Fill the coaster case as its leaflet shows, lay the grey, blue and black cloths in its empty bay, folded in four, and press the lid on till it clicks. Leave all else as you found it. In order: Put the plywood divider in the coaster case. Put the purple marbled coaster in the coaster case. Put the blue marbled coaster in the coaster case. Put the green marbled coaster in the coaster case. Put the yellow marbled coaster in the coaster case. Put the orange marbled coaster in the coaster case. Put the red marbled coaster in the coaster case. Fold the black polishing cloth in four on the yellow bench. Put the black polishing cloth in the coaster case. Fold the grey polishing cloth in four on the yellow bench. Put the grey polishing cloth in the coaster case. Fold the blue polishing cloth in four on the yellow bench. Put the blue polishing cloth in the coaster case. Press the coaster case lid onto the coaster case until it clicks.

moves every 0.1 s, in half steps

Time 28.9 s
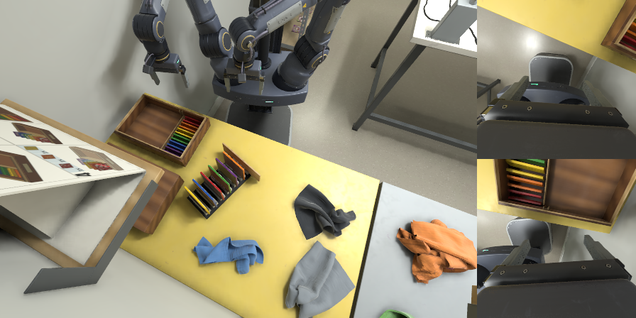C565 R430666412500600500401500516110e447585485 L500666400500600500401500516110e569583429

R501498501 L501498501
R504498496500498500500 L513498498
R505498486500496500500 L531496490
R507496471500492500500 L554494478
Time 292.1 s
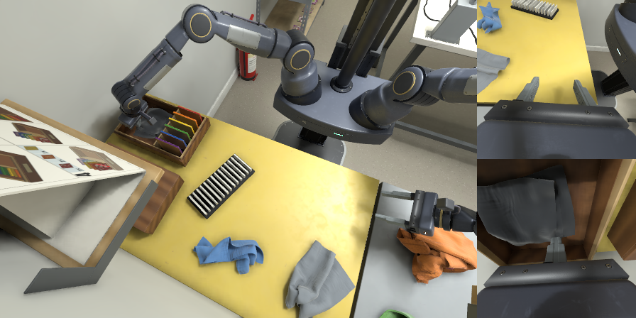C565 R389692384470594515456501410000e468606412 L603675294430562536546500589070e656579322

R500512500
hold
hold
hold
R501500501
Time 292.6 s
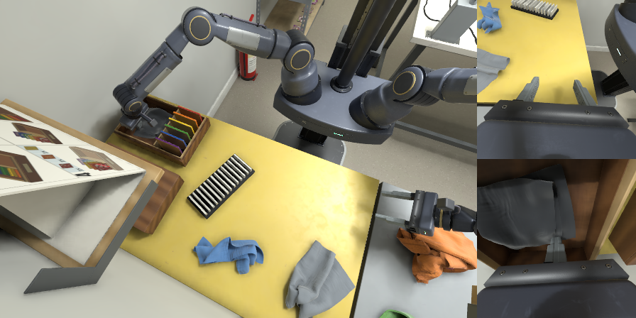C565 R388694383469594515456500410000e468607412 L603675294430562536546500589070e656579322

R501502501
R501504501
R503504500
R503506500
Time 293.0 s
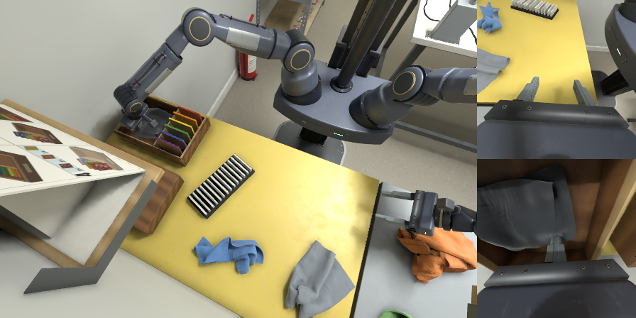C565 R389695383469594515456500410000e467607412 L603675294430562536546500589070e656579322

R503506500
R501506501
R501506501
R501498501
hold
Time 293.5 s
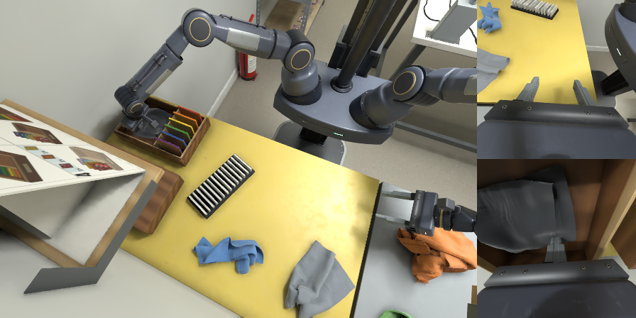C565 R389696383469594515456500410000e467608412 L603675294430562536546500589070e656579322

hold
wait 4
R501498499
R500500497
R500500494
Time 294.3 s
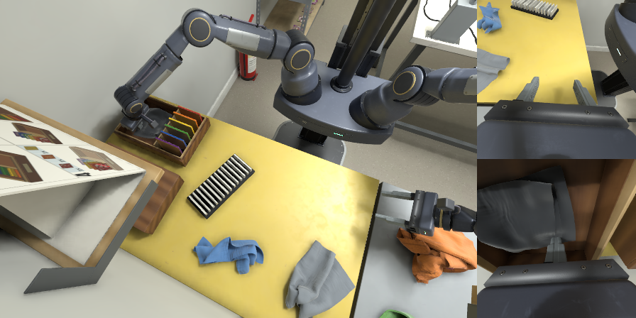C565 R389696383469594515456500410000e467608412 L603675294430562536546500589070e656579322

R498500493
R498500493
R498498493
R498500493
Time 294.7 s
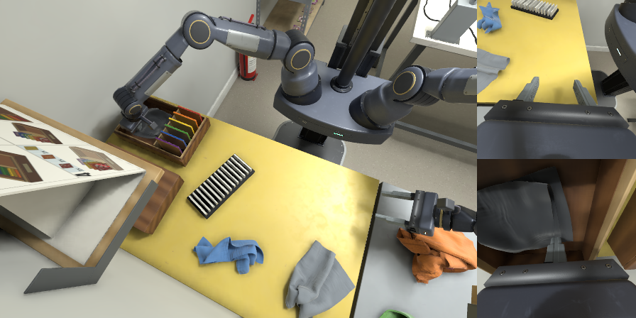C565 R388696382469594515456500410000e467609410 L603675294430562536546500589070e656579322

R498500493
R498500493
R498500493
R498500493
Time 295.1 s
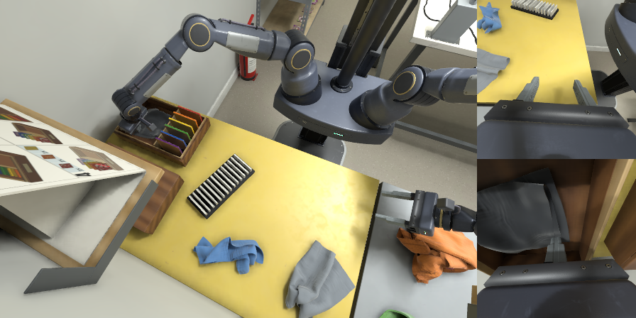C565 R387696380469594516456501410000e467610409 L603675294430562536546500589070e656579322

R498500493
R498500493
R500498494
R501498496
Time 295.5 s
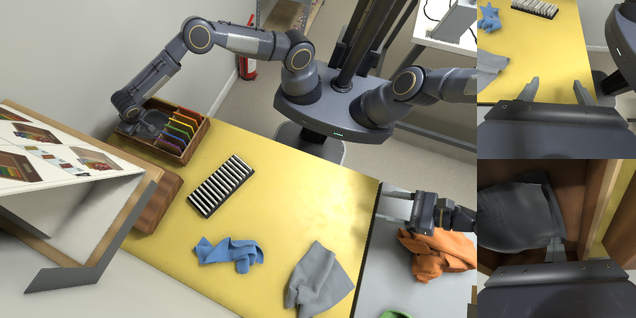C565 R387696379469594516456501410000e467611408 L603675294430562536546500589070e656579322

hold
hold
hold
R501484501 L498500496499502499500
R501466501 L496500489497502495497
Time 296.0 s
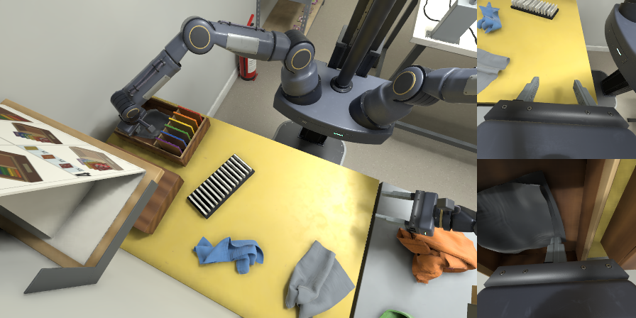C565 R387695378469594515456501410000e467611408 L603675293431562537547500588070e656580321

R501444501 L492500482494504492500
R501430501497500500510 L490500475492506491500
R509422502494498498506 L488500474491508489500
R516426503491498492508 L488500474492506488496
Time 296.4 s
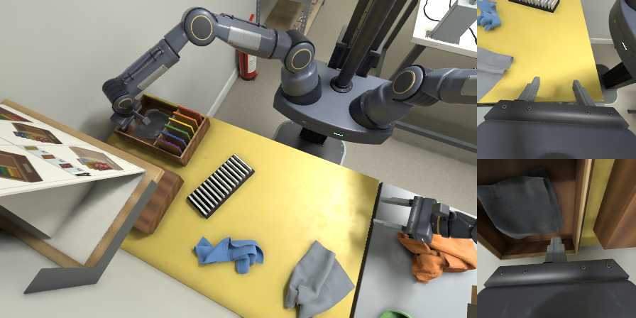C565 R387683378470594513457499410000e469604410 L600676289436568536550501586067e653580320

R524426506487500488500 L488500474492506488500
R531430504482500487510 L488500474494506489500
R540436500482498487500 L488500474492506491500
R544448496484498485505 L488500474491506489496
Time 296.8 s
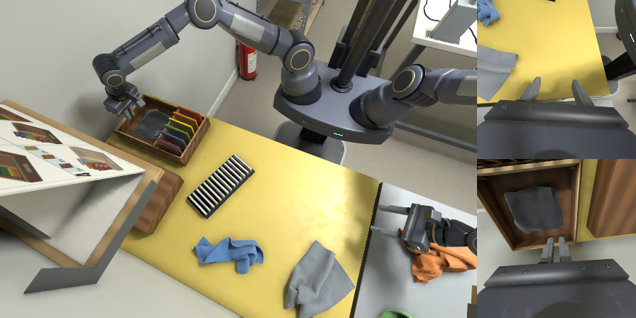C565 R393669379478597503457493410010e473596416 L598676283444575535554501584063e649580319

R557466484488498484500 L488500471491506489500
R568484475493500483500 L487500472492506488500
R573494469496500486500 L488502474492506488500
R574494467496500486503 L488500474491506489496
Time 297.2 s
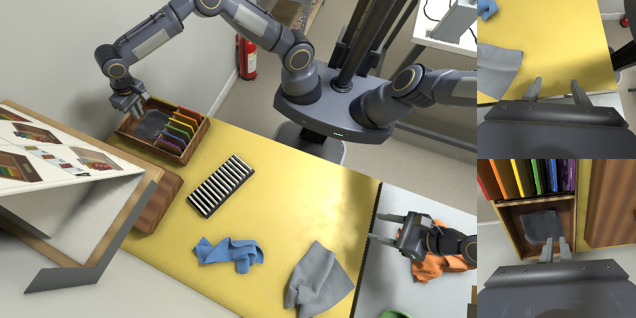C565 R406664374488599497457492410013e476590419 L595676277452581533558501581059e644581317

R576494468495498485500 L490500472492506491500
R576496468495498485500 L491500474494506489500
R573496469495500485500 L488500474492506488500
R573494469495500485504e510488506 L488500474491506489496
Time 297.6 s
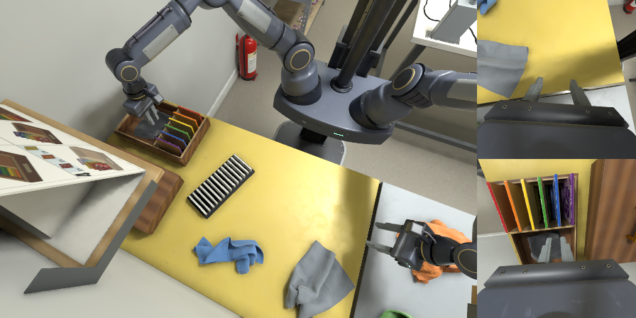C565 R421664367499600493457493410016e480585420 L592676271460587531562500579055e639583315

R573494469495500485500 L488500474491508489500
R575494470495500485500 L490500472491508489500
R575494470495498485500 L488502474492508491500
R573494469495498485503 L488504474491508492496
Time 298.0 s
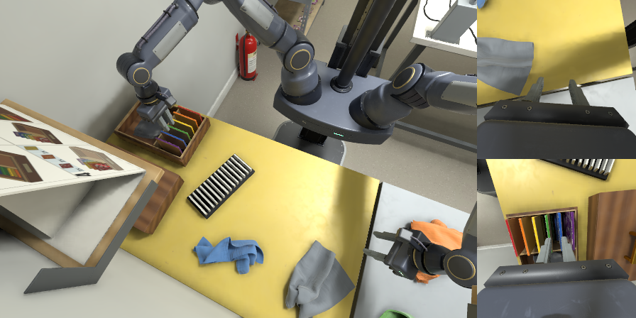C565 R436663361510599490456495410020e483582421 L590677265469591527566500575051e633585313

R573494469496500486500 L488506474491508492500
R574494467496500486500 L488508474490508491500
R576494468495498485500 L487508472490508494500
R572492470495498485504 L488506474490508494496
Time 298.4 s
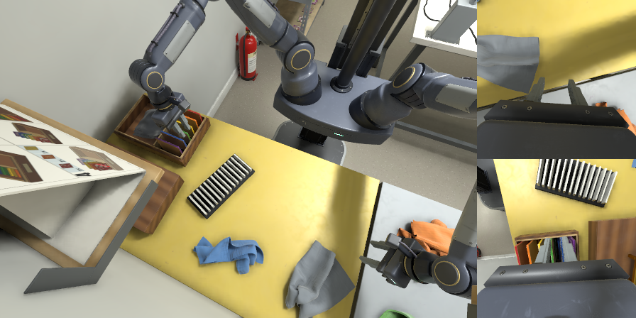C565 R449662355518598488456497410023e485580421 L587678260475594523570501571047e628588311

R573492469495500485500 L488506474491508492500
R573494469495500485500 L487508475491510492500
R572494470495500485500 L487508475490510494500
R573492469495498485503 L488508474490510494496
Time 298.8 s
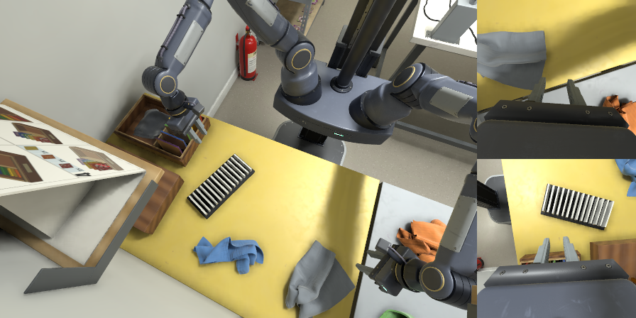C565 R464661348529594484457498410027e486579420 L584680255482596519575501566043e624591309

R572492470496498486500 L488506474490508494500
R576494468495500485500 L487506472490508491500
R574498467490500481500 L487506472490508491500e464522495
R573500463487500475504 L487506472491510492496
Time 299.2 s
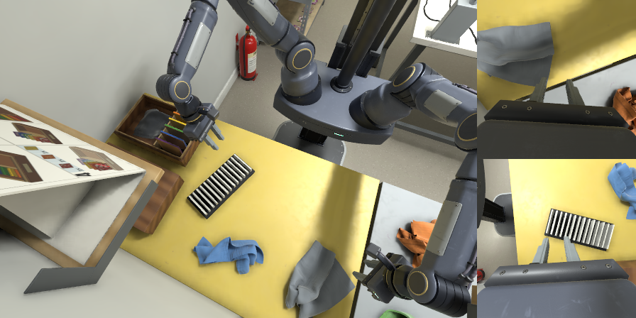C565 R481660341540589480457499410030e487578419 L581682248489599512579501561039e618595308

R574502461487500472500 L486506474490510494500
R574502461487500472500e471530493 L488506474490508494500
R574502461485500471500e468532493 L488506474490508494500
R570502463485500471504 L487506472491508492497
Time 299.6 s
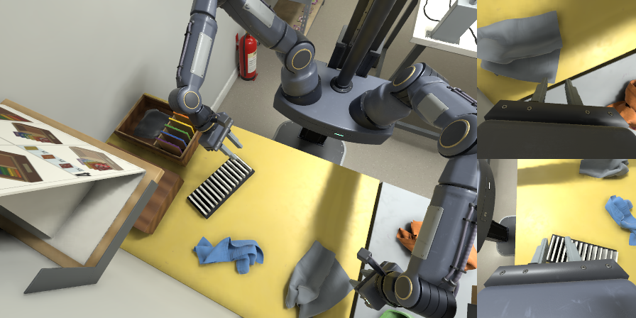C565 R496661332557577472457500410034e482583418 L578683242495600506583501556035e613600307

R573502463485500471500 L486508474491510492500
R573502463485500471500 L490510475491508492500
R573500463485500471500 L493514483493506496500
R569500465487500472500 L498522493
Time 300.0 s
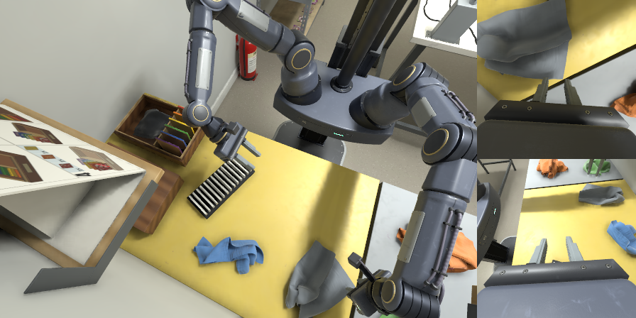C565 R510662324571561466457500410038e476591415 L576685237500600501586500551032e608605305

R558498471490500478500 L501524499
R543498479492500485503 L503520500499500499500
R523498489494500492500 L501510501
hold
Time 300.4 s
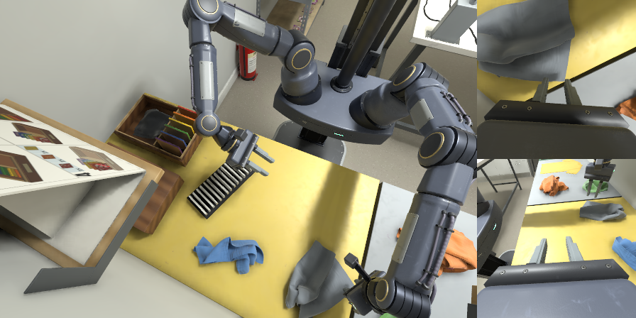C565 R519662319578550463457500410040e472597412 L576690237500600500586500550032e608607305

hold
hold
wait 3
L504498501
hold
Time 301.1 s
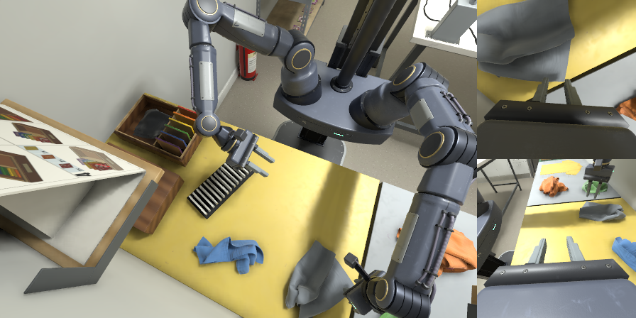C565 R519662319578550462457499410041e472597412 L576690237500600500586500550032e608607305

hold
hold
L501504501
L503510503
L504518504
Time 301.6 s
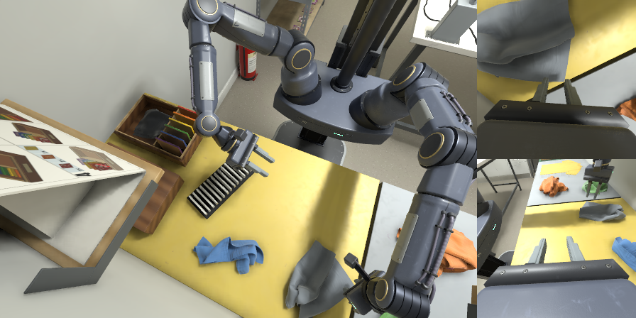C565 R519662319578550462457499410041e472597412 L576691237500600500586500550032e608607304

L504524504
L504528504
L504526504501500501500
L503520503
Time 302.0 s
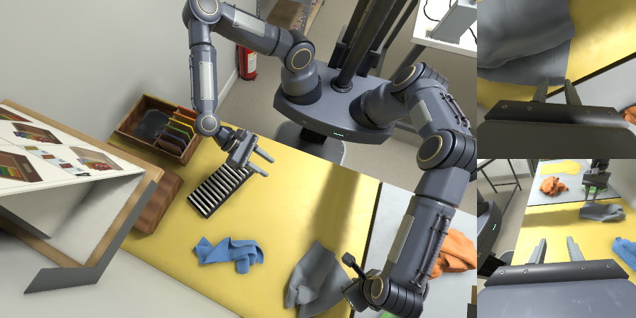C565 R519662319578550462457499410041e472597412 L577696237500600500586500550032e608609304

L504514501
hold
L503502503
hold
hold
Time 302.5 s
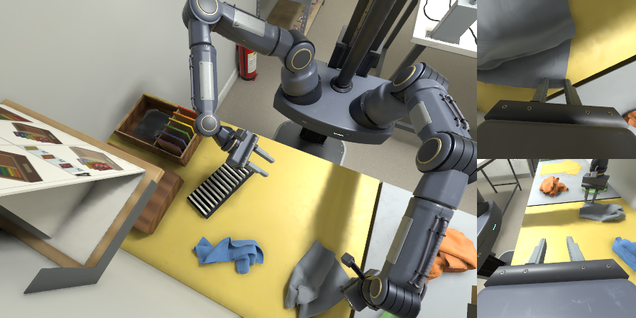C565 R519662319578550462457499410041e472597412 L577698237500600500586500550032e608610303

L501500501
L501502501
L501504501
L501504501
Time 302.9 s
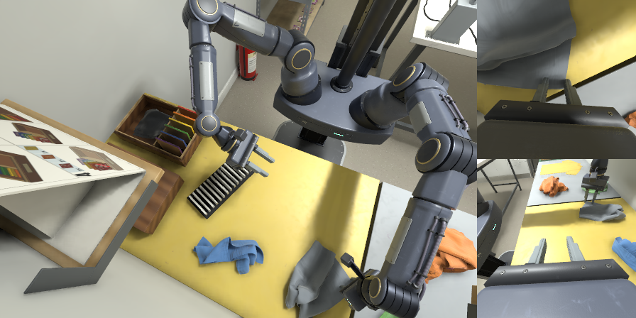C565 R519662319578550462457499410041e472597412 L577699237500600500586500550032e608610303

L501504501500500500492
hold
hold
L503504503
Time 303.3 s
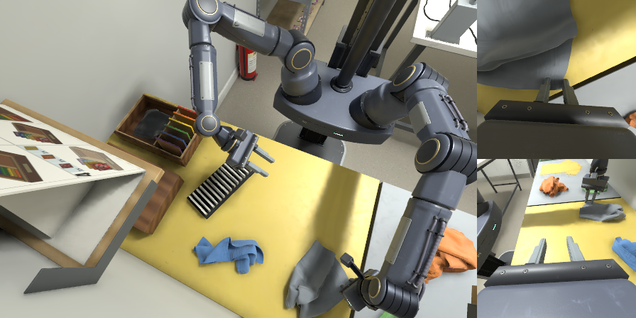C565 R519662319578550462457499410041e472597412 L577699237500600500586500550024e608611303

L503506503
hold
L503504503500500500491
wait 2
L503506503
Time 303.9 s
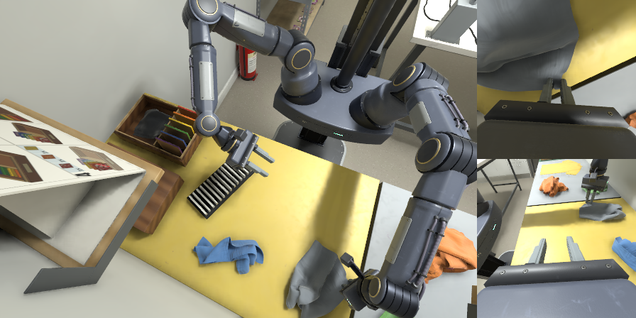C565 R519662319578550462457499410041e472597412 L577699237500600500586500550015e608611303

L503506503500500500494
L503504503
hold
hold
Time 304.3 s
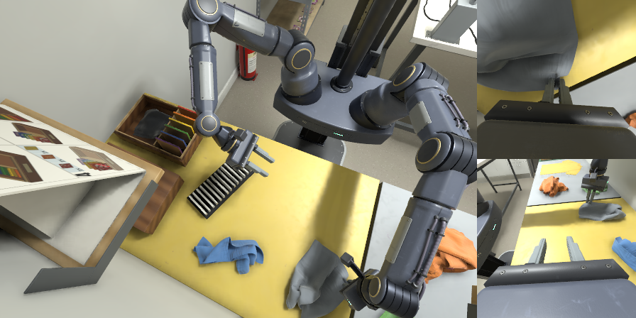C565 R519662319578550462457499410041e472597412 L577699237500600500586500550009e608610303

L501506501500500500495
hold
L503504503
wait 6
L503506503
hold
hold
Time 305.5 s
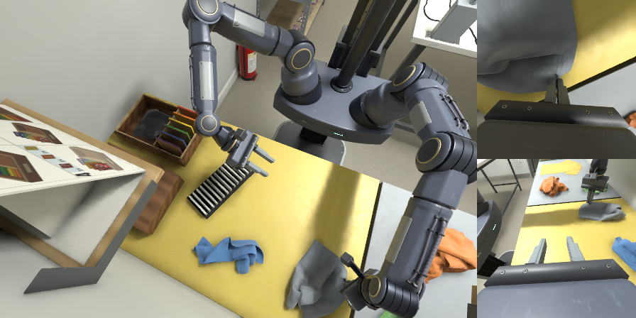C565 R519662320578550462457499410041e472597412 L577699237500600500586501550002e608610303

L503504503
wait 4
L503506503
hold
L503504503
hold
hold
L503506503
hold
L503504503
hold
hold
L503506503
hold
L503504503
hold
hold
L503506503
hold
L503504503
hold
hold
L503506503
hold
L503504503
hold
hold
L503506503
hold
L503504503
hold
hold
L503506503
hold
L503504503
hold
hold
L503506503
hold
hold
hold
R504498501 L502494507
R504498501500500497500 L502482510
R506498500498500496500 L499464513
R506500500498500496500 L498448517
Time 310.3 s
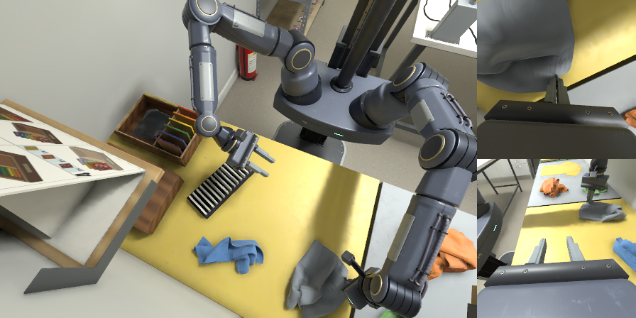C565 R520662319579548462457500410041e472598412 L577696239500600500586500550002e609607304

R507500498498500496500 L498444520
R507500498497500495500 L498444520
R505500497 L497446524503496503500
R505500497498500496503 L495446527507492504500
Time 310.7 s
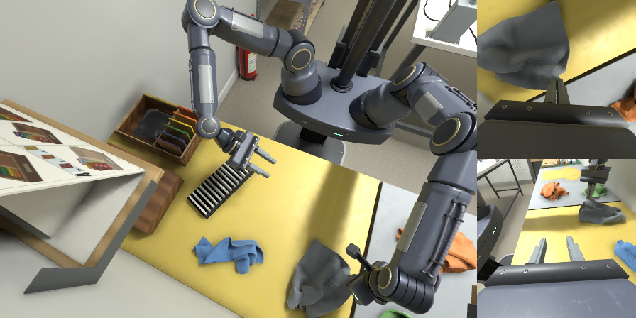C565 R521662319581545462457500410041e471600412 L576685243499600500586501551002e610598308

R507498498498500496500 L493450529509490505500
R506500500497500495500 L492450530507490507500
R506500500 L493448532507490507500
R507500498498500496500 L493448532507490507500
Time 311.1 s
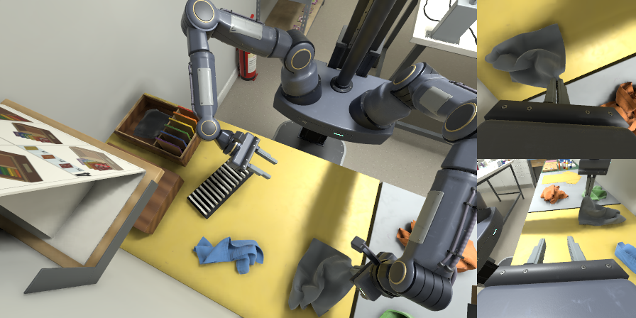C565 R521662318582542461457500410044e470602411 L575676248495600505583501556002e613592311

R508498497498500496500 L492450530509490505500
R507500498497500495500 L492450530509490505500
R506500500 L492450530507490504500
R506500500498500496500 L492448530507490507500
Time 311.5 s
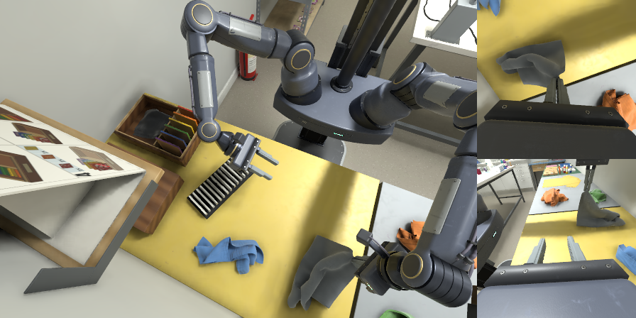C565 R522662317583539461457500410044e469605411 L572664254491599510578500563002e615586315

R507498498497500495500 L492448530507490507500
R505500497497500495500 L495450530507490507500
R507500498498500496500 L491450532507490507500
R506500500498500496503 L492448530509490505500
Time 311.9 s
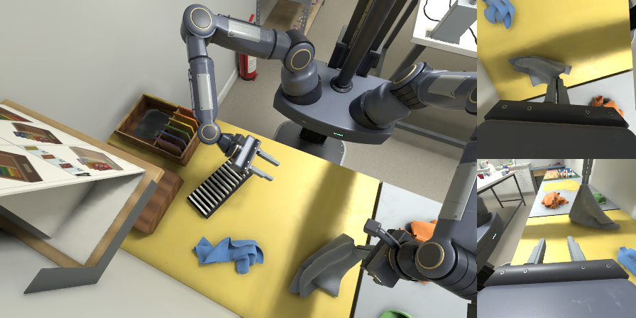C565 R523662317585535460457500410044e468607411 L570654260485598515573501569002e618581319

R506500500498500496500 L492448530509490505500
R504500498498500496500 L492450530506490505500
R507498498496500496500 L495452533506490505500e509478524
R507498498496500496500 L494454537506490508500e509476526
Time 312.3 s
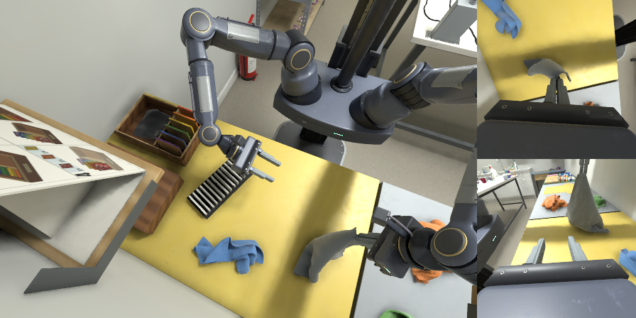C565 R524663316586532459457500410047e467610410 L568644267480596518568500574002e620577323

R507500498498500496500 L495456539506490508500e514476526
R507500498498500496500 L494456540505490507500
R507500498498500496500 L494456537505490507500
R506500500498500496500 L492456539505490507500
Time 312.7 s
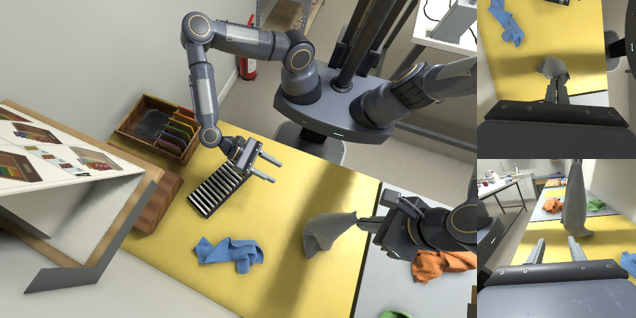C565 R525663316587529459457500410047e466612410 L567636273475595520563501578002e624571329

R506500500498500496500 L494454540505490507500
R506498500497500495500 L494456540506490508500
R507498498 L495456539506490508500
R505500497498500496503 L494456537505490507500
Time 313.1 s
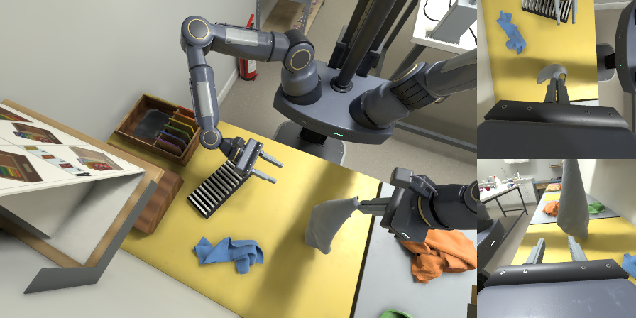C565 R526663315588525459457500410047e465615410 L565626282467592521556501583002e629567335

R507500498498500496500 L492456539505490507500
R507500498497500495500 L494454540505490507500
R507498498497500495500 L495454539505490507500
R505498497 L495454539506490508500
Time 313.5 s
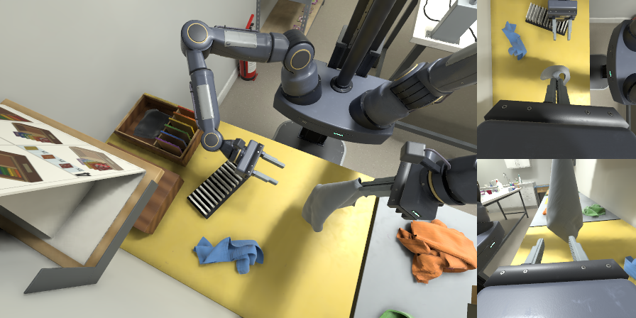C565 R527663315588522458457500409050e464618409 L563618289463590521551501586002e633563340

R504500498498500496500 L494456537506490508500
R507500498498500496500 L494458537505490507500
R506500500498500496500 L496466531504492504500
L497472524504494504500
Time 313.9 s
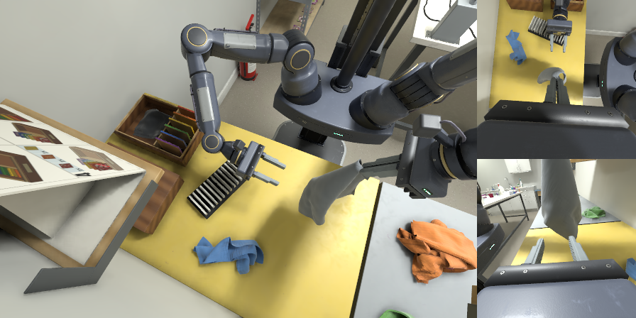C565 R528663314589518458457500409050e464620409 L562609296457588521544500590002e637561345

R503500500499500499500 L499484513
hold
hold
hold
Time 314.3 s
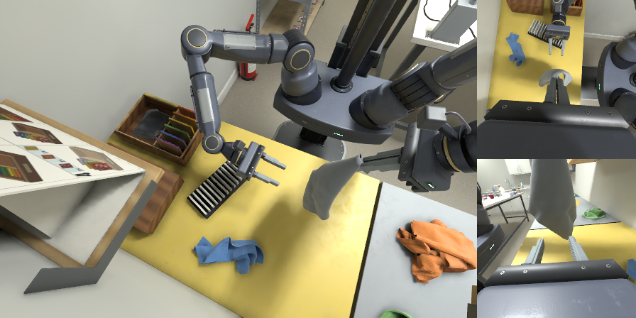C565 R528663314589517458458500409050e464621409 L561607298455587522543499590002e638561346

hold
hold
R501498501
hold
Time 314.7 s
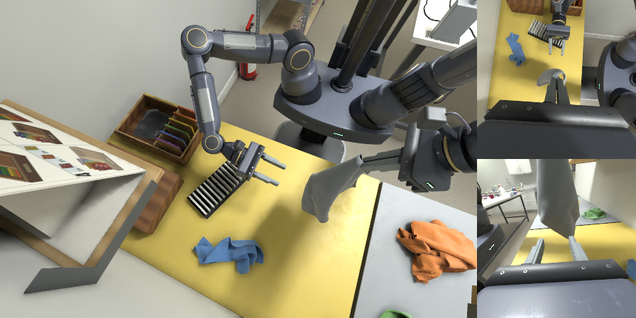C565 R528663314589517458458500409050e464621409 L561607298455587522543499590002e638561346

hold
hold
hold
hold
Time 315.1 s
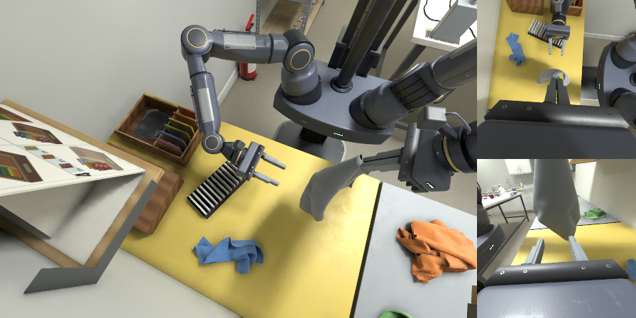C565 R528663314589517458458500409050e464621409 L561607298455587522543499590002e638561346

hold
hold
hold
hold
